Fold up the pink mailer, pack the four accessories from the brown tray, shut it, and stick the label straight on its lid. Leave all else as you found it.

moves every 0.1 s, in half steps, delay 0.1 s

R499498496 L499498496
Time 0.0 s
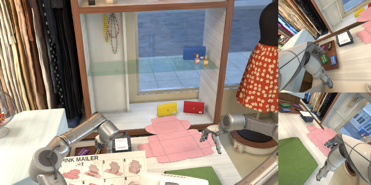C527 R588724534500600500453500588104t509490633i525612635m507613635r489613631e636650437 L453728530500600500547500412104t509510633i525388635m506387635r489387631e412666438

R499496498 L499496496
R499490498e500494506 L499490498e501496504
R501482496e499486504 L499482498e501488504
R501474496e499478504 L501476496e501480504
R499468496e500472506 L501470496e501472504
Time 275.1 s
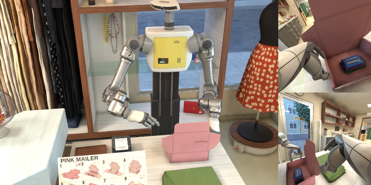C527 R516710567569571514558457431038t512513634i516588635m506547581r490543571e449712658 L597757588466594497487498599037t512487634i517413635m507453580r489456572e629726699

Le496502501
L501524504i498498500
hold
hold
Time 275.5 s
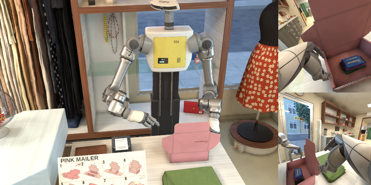C527 R516711567569571514558457431038t512513634i516588635m506547581r490543571e449712657 L597757588466594497487498599038t512487634i517413635m507453580r489456572e629726699

hold
Lt500498500i498497500
R504498499
Li497496500
R504498499
Li497496501
hold
Lt500497501
R524504496 Li497495501
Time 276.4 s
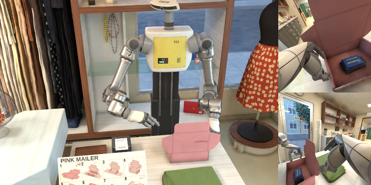C527 R516710567569571514558457431038t512513634i516588635m506547581r490543571e449712657 L597757588466594497488499599038t512488634i516414635m507453580r489456572e629726699

R559514487 Li497494500
R580518486498500501500
R578516493493500498500e552522498
R568514501492502495500 Lt500499500i500501500
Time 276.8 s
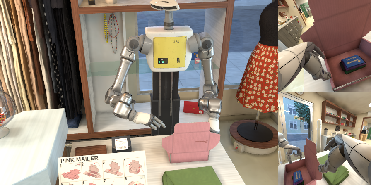C527 R527713565569571514559456432038t512513634i516588635m506547581r490543571e455713654 L597756588466594497488499599038t512487634i516413636m507453580r489456572e629726699

R563514505491500493500 Lt500494499i501507499m500500498r500500498
R556516503487498492500 L499526504502498499500t500490499i501512499m500500496r500500497
R547520502483498489500 Lt500489499r500500497
R537518503480496486500 Lt500490500i500509500m500500497r500500497
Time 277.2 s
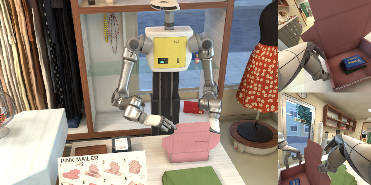C527 R540716565572569509557448436038t512513634i516588635m506547581r490543571e465718656 L597757588466594497487498599038t512488634i517414635m507453578r489456570e628726699

R525516504476490485500 Lt500492500i500506500m500500497r500500497
R512510504474486486500 L498524507t500494500i500503500m500500497r500500497
R504504505474484486500 Lt500496500i500502500m500500497r500500497
R499498504474484486500 Lt500497500i500501500r500499498
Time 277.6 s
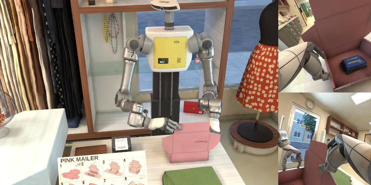C527 R547720566579561502554432450038t512513634i516588635m506547581r490543571e470719657 L597757588466594497487498599037t512487634i517415635m507453574r489456566e628726699

R499498503472484487500 Lt500498500i499500500m500499500r500499500
R499500503473482489500 Lt500499500m500500502r500500502
R499500504473482489500 Li499499500m500500503r500500503
R499498504472482493500 Lm500500503
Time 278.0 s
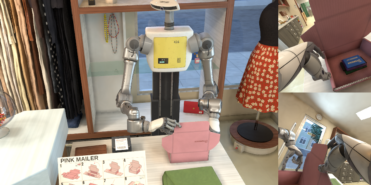C527 R546719567585553500551419473038t512513634i516588635m506547581r490543571e472719654 L597757588466594497487498599037t513487634i517415635m507452573r489456565e628726699

R503498508473482501500t500502500i500496500m500500499 Lr500500502
R503498509471482508500t500507500i501491500m500500497r499501498 Lt500500501m500500502r500501502
R504500511470482511500t501512499i502487499m500500496r500500497
R506500511471484513500t500511499i502489499r500500497 Lm500500502
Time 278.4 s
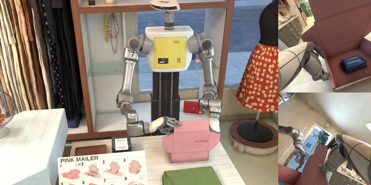C527 R547719568585553500552415497038t512513634i515587635m506547579r490543571e472717649 L597757588466594497487498599037t513487634i517414635m507453576r489456568e629726699

R506502511469484515500t500508499i502493499m500500497r500500497 Lt500499500m500500501
R508504510468486518500t499502500i501497500m500500497r500500497 Lt500498500i500502501m500500499
R509506507469488520500t499498500i501500500m500500497r500500497 Lt500497500m500500498r500499498
R510508509470488522500t499496500i501501500m500500497r500501498 Lt500497500m500500497
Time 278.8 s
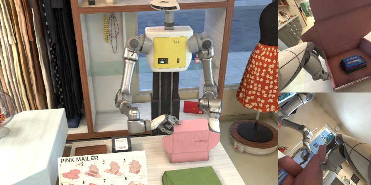C527 R547719571580560496559422521027t514522634i515583635m506547575r489544567e471715646 L597757588466594497487498599037t513486634i517414635m507453578r489457569e629726699

R510508509470490522500t499495500i502502500m500500499 Lt500498500i500501500
R510510509470494522500i501502501m500500501r500501501 Lt500499500m500500499
R510510509470496524500t499495501i501502501m500500503r500500502 Li500499500m500500501
R510510509470496524500t499495501i501502501m500500503r500499503 Lr500500501
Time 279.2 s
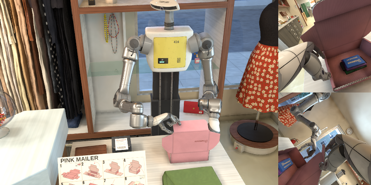C527 R548721573571569487567438541029t514521633i515584635m506547573r489545565e468714646 L597757588466594497486499599037t513487634i517414635m507453575r489456567e628726699

R509512507470498524500t499495500m500500503 Lt500500501m500500502
R508512505470500524500t499495500r500500502 Lr500501502
R508514505470502524500
R508514505470504524500m500500501r500500501 Lm500500501
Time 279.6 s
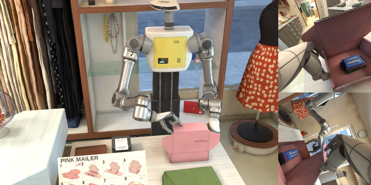C527 R549723574560575472575460553031t514520634i515586635m506547577r489544568e466714647 L597757588466594497486498599037t513486634i517414635m507453577r489456568e628726699

R508514505470506524500 Lt500498500i500501500
R508514504471508521500m500500501r500500501 Li500502500m500500499r500499499
R507514502471510521500i501501500 Lm500500498r500499498
R507514502471510521500t500501500i501495500e512516528 Lt500498500i500501501
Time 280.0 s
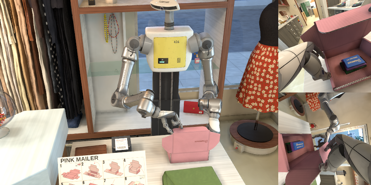C527 R550725574546575453582484556032t513518634i515586635m506547578r489544569e465715651 L597757588466594497486498599037t513486634i517414635m507453577r489456569e628726699

R509514501471512521500t500501500 Lt500499500
R508514499471516521500
R508514499471516521500m500500501 Li500499500m500500501r500500501
R508510497478512516500 Lt500500501
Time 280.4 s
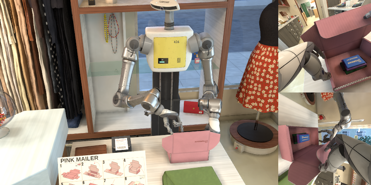C527 R550728574531569434587508549033t513516634i515585635m506547578r489544570e468719657 L597757588466594497486499599037t513487634i517415635m507453576r489456567e628726699

R504504499
R502500499496504501500 Lm500500501r500501501
hold
Lm500500501
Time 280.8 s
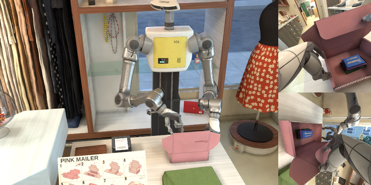C527 R550729573523564427589518543034t513516634i515584635m506547579r489544570e470721661 L597757588466594497486498599037t513486634i517414635m507453577r489456568e628726699

R500500500506496498500 Lt500498500i500501501
R497494499517490489500 Li500502501m500500499r500499499
R495490498524488485500 Lt500498500m500500498r500499498
R495490498527486482500e485484469
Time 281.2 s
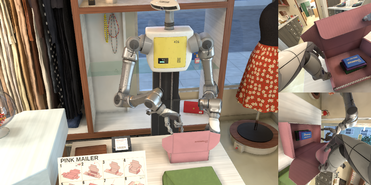C527 R550728574528567431588512547034t513515634i515583635m506547579r489544570e468719658 L597757588466594497486498599036t513486634i517414635m507453577r489456569e628726699

R495490498529486481500 Lt500499500i499500500
R496488495529488479500
R494488496529490479500 Lm500500501r500500501
R494488496529492479500 Lt500499500i500499500
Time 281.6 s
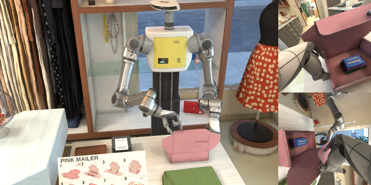C527 R550726574544574450583489555032t513517634i516583635m506547579r489544570e465716652 L597757588466594497486498599037t513487634i517415635m507453576r489456567e628726699

R494490494529494479500 Lt500500501r500501502
R495490491529496479500t500498500i501502500m500500501r500499502 Lm500500501
R495490491528498477500t499495500i501506500
R495490491528500477500i500507500m500500501 Lm500500501
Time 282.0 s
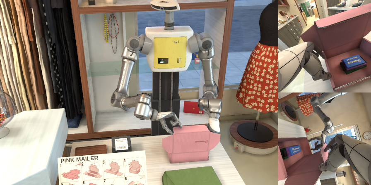C527 R549724574558575468576464554031t513518634i516583635m506547579r489544570e464714648 L597757588466594497486498599037t513486634i517414635m507453577r489456569e628726699

R495492491528500477500i500506500 Lt500498500i500501501
R495492491528500477500i500501500 Lt500497500i500502501m500500499r500499499
R495492491528500477500i500499500 Lm500500497r500499498
R495492491528502477500i500498500 Lt500497500r500499497
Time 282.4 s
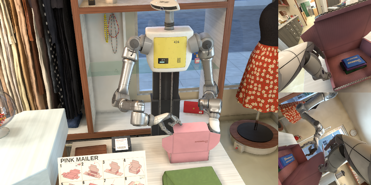C527 R548722572571569484567440543039t513514634i516590635m506547580r489543571e466713646 L597757588466594497486498599037t513486634i517415635m507453577r489456569e628726699

R474492492521502482500 Lt500498500i500501500r500500498
R436490493511500490500 Lt500499500i499500500
R410488492508502497500 Lm500500501r500500501
R406490493509506501500 Li499499500m500500502r500500502
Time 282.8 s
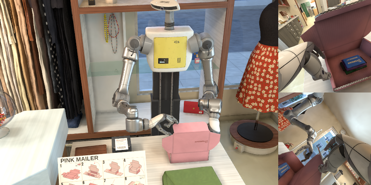C527 R541719571579560493559426533038t512513634i516588635m506547580r489543572e465713645 L597757588466594497486498599037t513487634i517415635m507453575r489456566e628726699

R428494494512512504500 Lt500499500
R464500496518518508500 Lm500500502r500501502
R489508498523522511500 Lt500500501
R497510497525524510500
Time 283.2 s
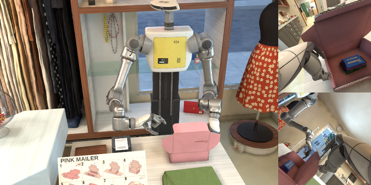C527 R525718570577564493564425519038t512513634i516588635m506547580r489543572e456711649 L597757588466594497487498599037t513487634i517414635m507453577r489456568e629726699

R497508497524524508500 Li500499501m500500501r500500501
R495508498524526508500
R495508498525526510500 Lt500498500i500501501m500500499
R497508497523524511500 Lr500500499
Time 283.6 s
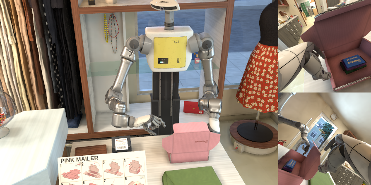C527 R524720569571570492570429493038t512513634i516588635m506547580r489543572e454713655 L597757588466594497487498599036t512486634i517415635m507453578r489456569e629726699

R497510497523524511500 Lt500499500r500500498
R497510497525526510500 Li499500500
R497510497524526508500 Li500499500
R497508497522524509500 Lt499500500r500500501
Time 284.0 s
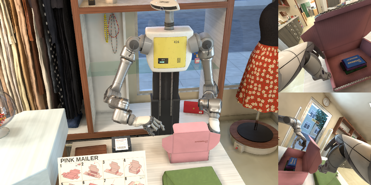C527 R522723568563577494572439466038t512513634i516588635m506547580r489543572e451714660 L597757588466594497486499599037t513487634i517415635m507453577r489456568e628726699

R497508497523524511500 Lm500500501
R497508497523524511500e508508510
R499506496517520507500e511508507 Lr500500501
R501502497508510504500
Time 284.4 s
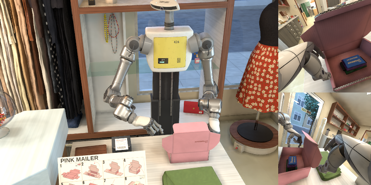C527 R521725568557582497567452443038t512513634i516588635m506547580r489543572e451715662 L597757588466594497486498599037t513487634i517415635m507453578r489456569e628726699

hold
R501500502 Lm500500501
hold
R500502500505506502500 Li499498500
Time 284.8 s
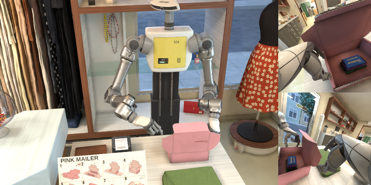C527 R521725567555583498565455439038t512513634i516588635m506547580r489543572e452715663 L597757588466594497486498599037t513487634i517415635m507453578r489456569e628726699

R499506496517516507500
R498510494524522508500
R498508494525524510500
R497508497523524511500
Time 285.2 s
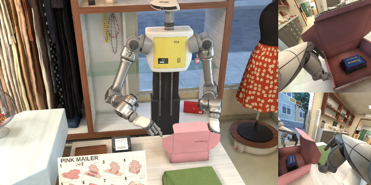C527 R520727567552585502560465428038t512513634i516588635m506547580r489543572e453716663 L597757588466594497487498599037t513486634i517414635m507453579r489456569e628726699

R497510497523524511500
R496510495525524510500
R496510495525524510500
R501522497523522511500
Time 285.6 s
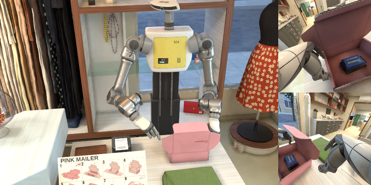C527 R518729566547588509547484413038t512513634i516588635m506547580r489543572e456717661 L597757588466594497487498599037t513486634i517414635m507453579r489456569e629726699

R513542500518518508500
R527554503511512507500
R537558508
R543546514501502502500
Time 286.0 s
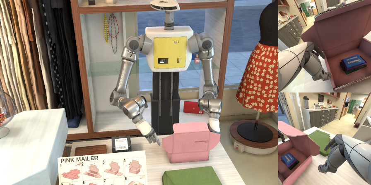C527 R521737567543589516535499406038t512513634i516588635m506547580r489543572e462719661 L597757588466594497487498599037t513486634i517414635m507453579r489456569e629726699

R544522520
R534504530e526514525
R517500541
R511502547
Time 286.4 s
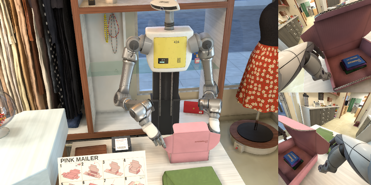C527 R529743571543589516534500406038t512513634i516589635m506547580r489543572e468722665 L597757588466594497487498599037t513487634i517414635m507453579r489456569e628726699

R515502548
R526502544i501497500
R536502536
R539506526501504502500i502496500
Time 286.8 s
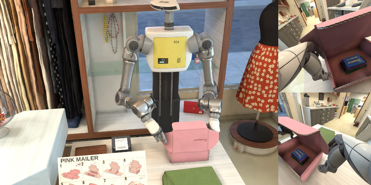C527 R532744581543589515533500406039t512513634i515591635m506547580r489543572e470724674 L597757588466594497487498599037t513487634i517414635m507453579r489456569e629726699

R533514516503518508500i502496500e523506517
R529518509502528510500e520504514
R523520504500530513500e524506513
R520524501500530513500e522506509
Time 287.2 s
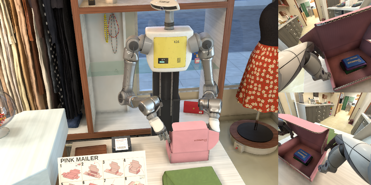C527 R538746584540591510521502402038t512513634i516587635m506547580r489543572e475726679 L597757588466594497487498599037t513487634i517414635m507453579r489456569e629726699

R517530500500526511500e515504505
R513536500501518508500i501500501e498500501
R506538500i501501501e478496493
R502534499e474494492
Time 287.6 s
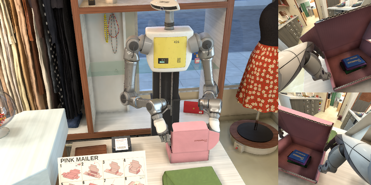C527 R541752584534594503502503400037t512513634i516586635m506547580r489543572e478727680 L597757588466594497487498599037t513486634i517414635m507453579r489456569e629726699

R500524500500500500500i501501500e484498497
R502516499
R503522501i500503500
R503526501i499503500
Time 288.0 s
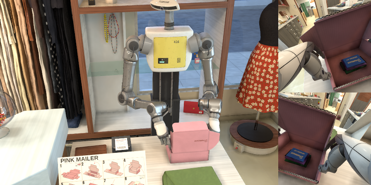C527 R541756584534594502501502400037t513513634i517586636m506547580r489543572e474726679 L597757588466594497487498599036t513486634i517413635m507453579r489456569e629726699

hold
Ri499504500
hold
Rt500500501i498504501
L501512502r500500501
Ri498505500 L503490503t499503501i499498501m500500501
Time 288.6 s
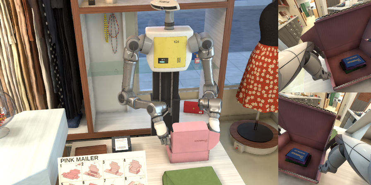C527 R541756584534594502501502400037t513514634i517586635m506547580r489543572e474726679 L597757589466594497487498599036t513485634i517413635m507453579r489456569e629726699

R500526500 L528476507t499505500i499497500r500500502
Ri498507500 L568470512i500497500m500500501
L591474512501506502500m500500501
Ri497508500 L593478505499514504500
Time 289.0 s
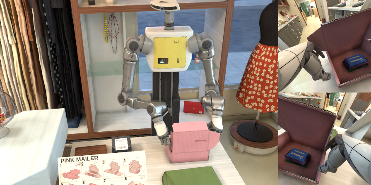C527 R541756584534594503501502400037t512513634i517585635m506547580r489543572e474726679 L605753590466594498487498599041t512489634i516409635m507453580r489456571e634725701

Ri497508500 L576480492496522508500
Ri497509500 L548484480497530510500
L526486472497534510500
L516488469495534510500
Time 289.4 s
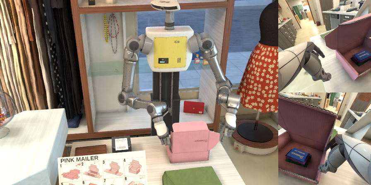C527 R541756584534594502502502400037t512513634i516586635m506547580r489543572e474726679 L620748590462592502503499600042t512489634i516409635m507453580r489456572e654717699

Ri497510500 L513490470495534510500
Rt500501500 L513490470495534510500
Ri497511500 L512490468495534510500
L512490468495534510500
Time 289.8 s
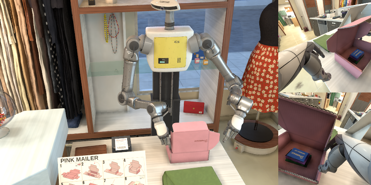C527 R541756584534594502502502400037t512513634i516586635m506547580r489543572e474726679 L624746584457590509529504596042t512489634i516409635m507453580r489456572e667709689

Ri497512500 L512490468497534510500
L510490469497534510500
Ri497513500 L508490463495534510500
L505490454495534510500
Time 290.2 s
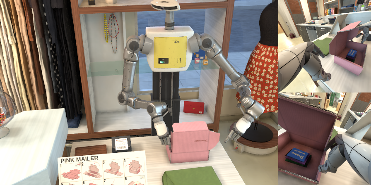C527 R541756584534594502502502400037t512513634i516586635m506547580r489543572e474726679 L627744578454587518552510585042t512489634i516409635m507453580r489456572e673702675

Ri497514500 L492492437496526508500
Rt500501500 L476494417499514504500
Ri498515499 L472498427500506500500
L483500464499502498500
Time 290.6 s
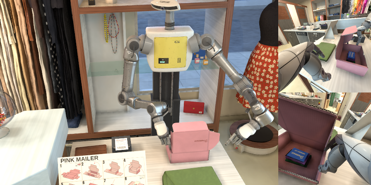C527 R541756584534594502502501400037t512513634i516586636m506547580r489543572e474726679 L625742564452584525566516573042t512489634i516409635m507453580r489456572e668697654

Rt500502500i498516499 L495500493
Rt500503500i498517499
hold
Rt500502501i498517500 L476502494t500498500i500503500
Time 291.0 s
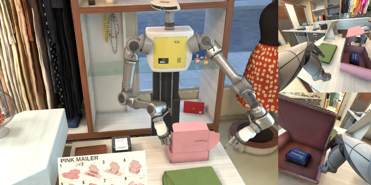C527 R541756584534594502501501400037t513513633i516587635m506547580r489543572e474726679 L624742560452584525567516572042t512489634i516409635m507453580r489456572e666696650

Rt500502501 L438502486t500496500i500505500r500500499
L419502487t501487499i501514499m500500497r500500497
Rt500503500 L423502492t500499500i500501500m500500501r500501500
Ri498517498 L435502502m500500501r500500501
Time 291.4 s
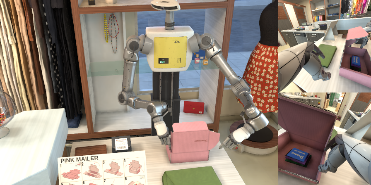C527 R541756584534594502501501400037t513514634i516587636m506547580r489543572e474726679 L613742558453584525567516572034t513484634i516415635m507453580r489456570e661699648

L449500512
L468502522501494502500
L489506529503482508500i500499500
Ri498513499 L501508533506474511500
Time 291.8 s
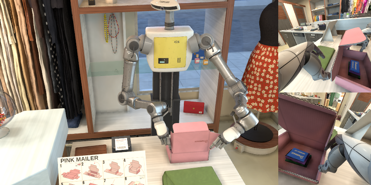C527 R541756584534594502501502400039t513514634i516591635m506547580r489543572e474726679 L602742560452584525566516574037t513486634i516413635m507453580r489457571e659702650

Ri498512499 L503508531507470512500
L498508529507470514500
Ri499511499 L491508527507468514500
Rt501504500 L487510522507468514500
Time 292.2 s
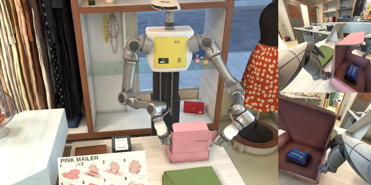C527 R541756584534594502501502400039t513514634i516591635m506547580r489543572e474726679 L602743567440579517547517586036t513485634i516412635m507453580r489456571e660709665

Ri499510499 L483510519506470517500t499503500
Ri499509500 L482510515506470517500
Rt501504500 L481508511506468517500t499503501
Ri499508500 L479506506504468518500
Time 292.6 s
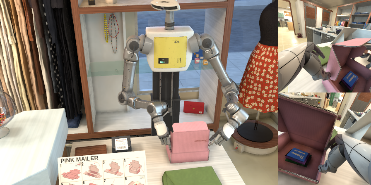C527 R541756584534594502501502400039t513514634i516591635m506547580r489543572e474726679 L599744571429570506524517596037t513486634i516412635m507453580r489456571e655715678

Rt501505500i499507500 L477506500504468518500
L476504494504470518500
Ri499506500 L476502487502470518500t500499500
Rt501506500 L475502477501476515500
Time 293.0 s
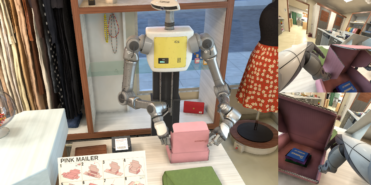C527 R541756584534594502501501400039t513514634i516591635m506547580r489543572e474726679 L595744571421561490500515599040t512489635i516412635m507453580r489456571e643722687

Ri499505500 L471502468500488506500
L472502463t500497499
Ri499504500 L478502463500498500500
Ri499503500 L485502471t501496499
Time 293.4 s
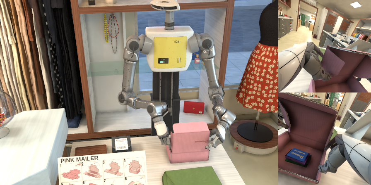C527 R541756584534594502501501400039t513514634i516591635m506547580r489543572e474726679 L589744565419555482488514598040t512489634i516412635m507453580r489456571e634725685

L492502484
Rt501507500i499502501 Lt501496500
hold
Lt501495500
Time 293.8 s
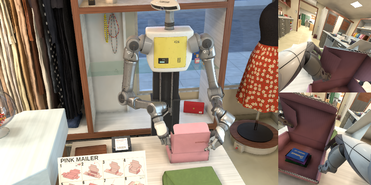C527 R541756584534594502501502400039t513513634i516591635m506547580r489543572e474726679 L588744561419555482488514598040t512488633i516412635m507453580r489456571e632725682

Ri499502500 L506500511
Ri499502500 L517500534
Ri499502500 L526502542500508494500
L529502534500520487500t500497500
